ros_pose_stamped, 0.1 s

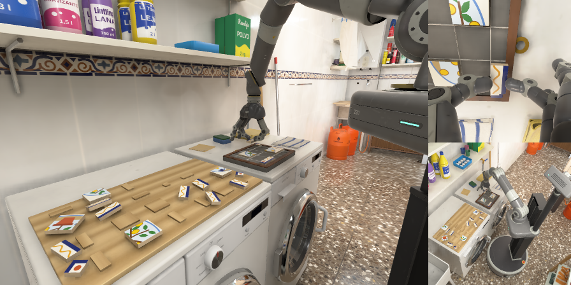R 294 -602 63, 2 -1 -100, 77 -63 2, 19, tips 0 -23 158, 30 94 177, 0 19 160, -30 94 176. Base. Camera 425 401 324, 5 -96 -27, -100 -4 -1
pose: {position: {x: 0.2936, y: -0.6019, z: 0.0628}, orientation: {x: 0.904, y: 0.428, z: 0.005, w: 0.007}}
gripper: {position: 0.0191}
thumb: {thumb_x: 0.0000, thumb_y: -0.0233, thumb_z: 0.1580}
index: {index_x: 0.0303, index_y: 0.0944, index_z: 0.1767}
middle: {middle_x: 0.0000, middle_y: 0.0191, middle_z: 0.1601}
ring: {ring_x: -0.0303, ring_y: 0.0943, ring_z: 0.1759}
base: {forward: 0.0000, left: 0.0000, turn_left: 0.000}

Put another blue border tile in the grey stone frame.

pose: {position: {x: 0.2877, y: -0.6075, z: 0.0534}, orientation: {x: 0.903, y: 0.430, z: 0.002, w: 0.009}}
gripper: {position: 0.0042}
thumb: {thumb_x: 0.0000, thumb_y: -0.0172, thumb_z: 0.1549}
index: {index_x: 0.0303, index_y: 0.0943, index_z: 0.1767}
middle: {middle_x: 0.0000, middle_y: 0.0092, middle_z: 0.1552}
ring: {ring_x: -0.0303, ring_y: 0.0944, ring_z: 0.1758}
base: {forward: 0.0001, left: 0.0000, turn_left: 0.000}
